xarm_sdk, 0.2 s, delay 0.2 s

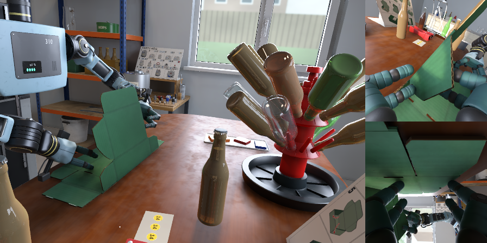R 337 -99 780, 5 80 -60, -100 6 0, 73, tips 19 -44 131, 19 44 131, -19 44 131, -19 -44 131. L 459 85 867, 39 -89 -22, -84 -44 31, 34, tips 19 25 109, 19 -25 109, -19 -24 109, -19 25 109. Base. Camera 811 -697 1136, -23 93 -29, 96 26 7
right.set_servo_cartesian([337.0, -99.4, 779.7, -179.9, 53.2, -93.3])
right.set_gripper_position(553)
right.move_thumb(18.6, -44.4, 130.9)
right.move_index(18.6, 44.4, 131.0)
right.move_middle(-18.6, 44.0, 131.3)
right.move_ring(-18.6, -44.0, 131.3)
left.set_servo_cartesian([459.3, 85.3, 866.8, 125.5, -67.6, -9.8])
left.set_gripper_position(255)
left.move_thumb(18.6, 24.7, 109.2)
left.move_index(18.6, -25.0, 109.5)
left.move_middle(-18.6, -23.6, 109.1)
left.move_ring(-18.6, 24.9, 109.5)
base.move(0.0, 0.0, 0.0)

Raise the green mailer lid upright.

right.set_servo_cartesian([336.8, -100.1, 771.1, -180.0, 53.1, -93.9])
right.set_gripper_position(537)
right.move_thumb(20.8, -42.6, 131.0)
right.move_index(18.6, 43.5, 131.6)
right.move_middle(-18.6, 44.4, 130.4)
right.move_ring(-18.6, -44.4, 130.4)
left.set_servo_cartesian([512.3, 132.7, 874.3, 130.4, -49.7, -13.3])
left.set_gripper_position(256)
left.move_thumb(18.6, 24.3, 108.6)
left.move_index(18.6, -24.9, 109.4)
left.move_middle(-18.6, -24.4, 109.1)
left.move_ring(-18.6, 25.3, 108.9)
